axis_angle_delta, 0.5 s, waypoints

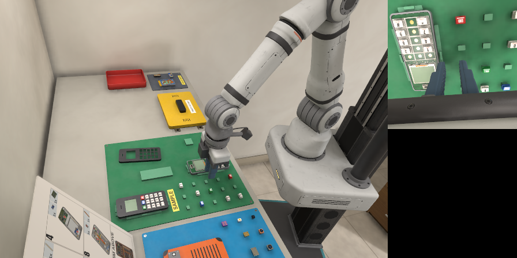R 428 199 32, 0 -1 -100, -30 95 -1, 20. Camera 533 767 645, -5 -78 -62, -100 -1 9

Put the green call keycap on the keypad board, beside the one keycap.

position: 0.4 5.8 -0.6; rotation: 0.85 -0.47 0.24 0.3
